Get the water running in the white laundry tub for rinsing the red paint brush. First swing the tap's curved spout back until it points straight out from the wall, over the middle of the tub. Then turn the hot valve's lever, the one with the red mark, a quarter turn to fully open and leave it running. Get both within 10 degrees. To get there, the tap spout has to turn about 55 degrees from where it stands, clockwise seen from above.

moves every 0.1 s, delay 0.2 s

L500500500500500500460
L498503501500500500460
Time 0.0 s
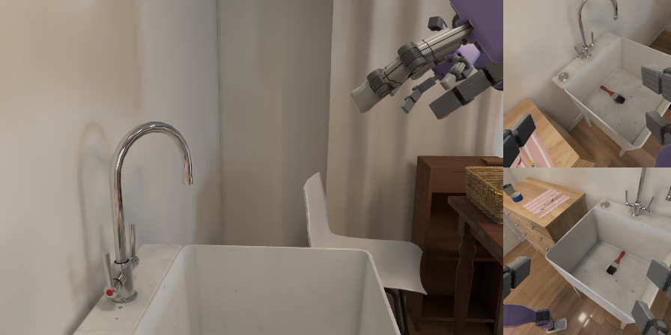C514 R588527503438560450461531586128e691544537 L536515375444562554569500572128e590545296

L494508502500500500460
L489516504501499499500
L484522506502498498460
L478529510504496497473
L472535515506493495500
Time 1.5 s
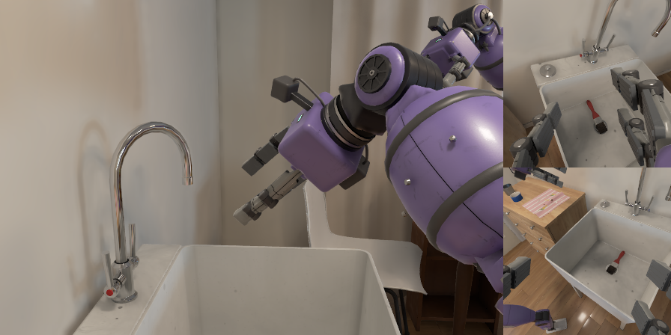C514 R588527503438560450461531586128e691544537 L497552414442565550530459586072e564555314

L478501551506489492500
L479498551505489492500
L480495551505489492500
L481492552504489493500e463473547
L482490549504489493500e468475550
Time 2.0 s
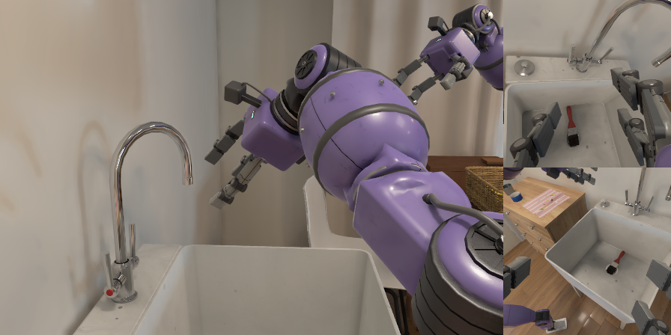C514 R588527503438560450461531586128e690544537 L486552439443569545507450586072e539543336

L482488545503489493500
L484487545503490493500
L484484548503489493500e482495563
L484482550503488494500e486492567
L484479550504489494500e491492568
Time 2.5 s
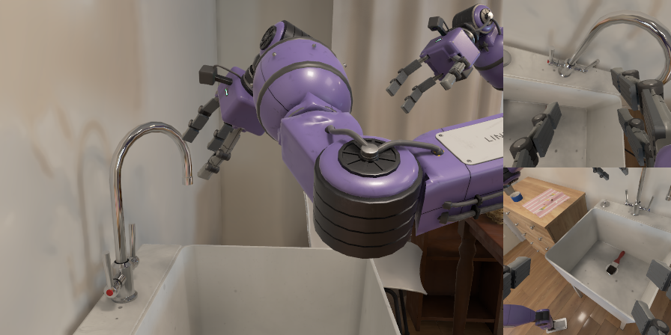C514 R588527503438560450461531586128e691544536 L475545468444575535479446582072e524536368

L484479550504489494500
L482479549505489495500
L479484546506490497500
L474497540505492498500
L471508530503495499500
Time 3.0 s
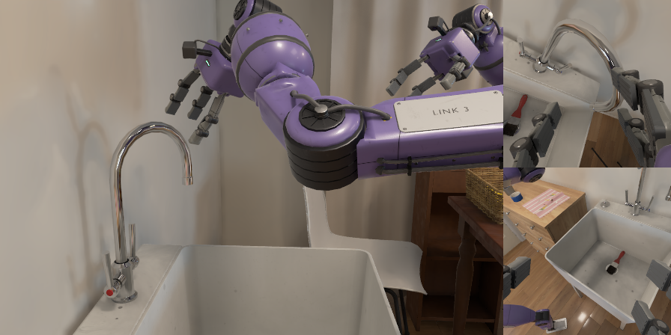C514 R588527503438560450461531586128e690544537 L466537492445578530460444573072e523529403

L472515518502498500500
L477517508
L485514503
L491508501
L496504500
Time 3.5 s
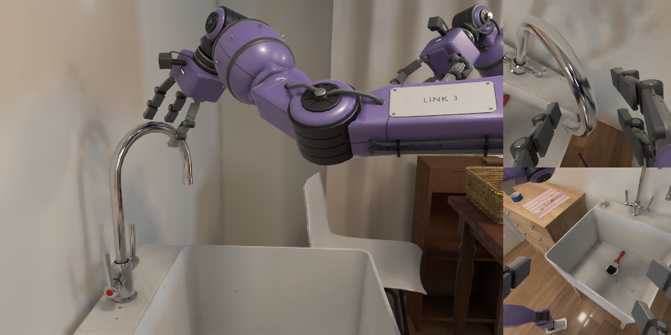C514 R588527503438560450461531586128e691544537 L454543501445578529456443569072e526528416

hold
L500500500
hold
L500500500500500500460
L500500500500500500460
L500500500500500500460
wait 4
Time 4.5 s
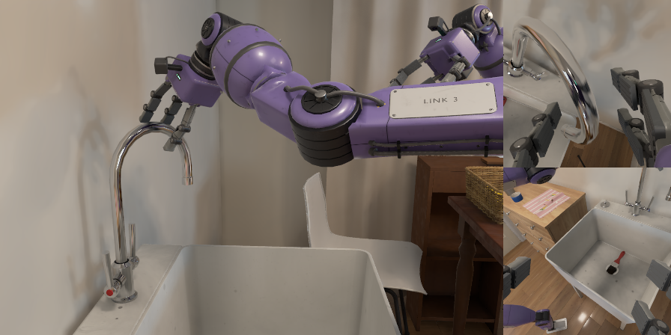C514 R588527503438560450461531586128e690544537 L453544501445578530456442569072e526528415

L500500500500500500460
L500500500500500500469
hold
hold
hold
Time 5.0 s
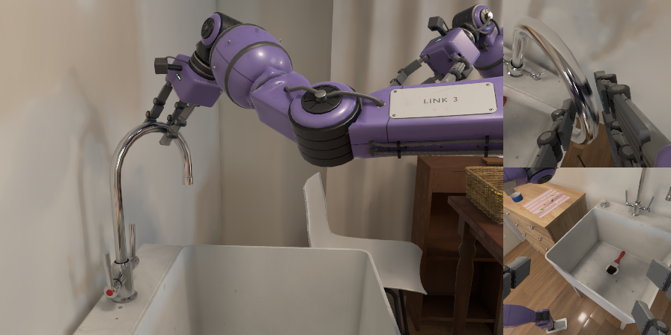C514 R588527503438560450461531586128e690544537 L453544501445578530456442569032e526528415

hold
hold
hold
L502500499500502500500
L505500496500505500500
L508500493500509500500
